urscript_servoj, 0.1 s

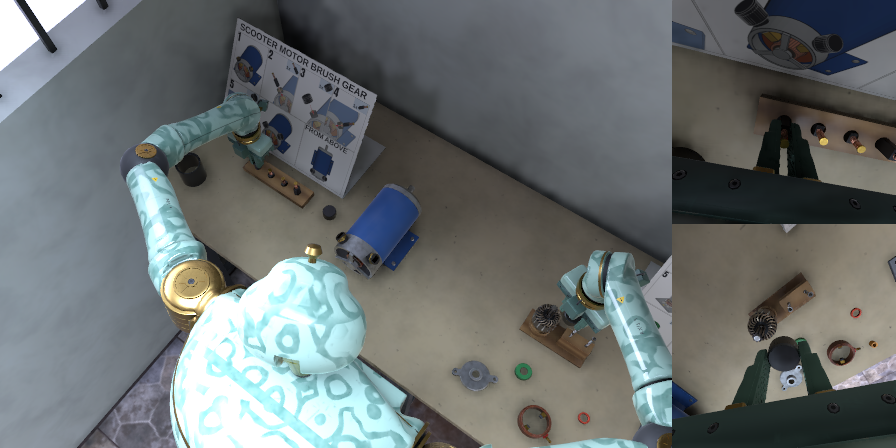R joints 116 51 -113 98 -109 95 -142, 507 -294 980, -1 0 -100, -40 -92 1, 33. L joints 90 68 -107 73 116 -77 26, 475 533 826, 0 0 -100, 1 -100 0, 9. Torso joints 304. Base. Camera -27 -199 2143, 32 31 -89, 61 -79 -6
servoj([2.0251, 0.8945, -1.9780, 1.7071, -1.9010, 1.6662, -2.4811]) # right
rq_move(178) # right
servoj([1.5647, 1.1938, -1.8634, 1.2717, 2.0250, -1.3427, 0.4575]) # left
rq_move(234) # left
set_torso([0.304])
set_base([0.000, 0.000, 0.0000])

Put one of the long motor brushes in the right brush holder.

servoj([2.0254, 0.8954, -1.9781, 1.7081, -1.9011, 1.6662, -2.4811]) # right
rq_move(201) # right
servoj([1.5965, 1.2091, -1.8614, 1.3089, 2.0132, -1.3846, 0.5017]) # left
rq_move(255) # left
set_base([0.000, 0.000, -0.0001])
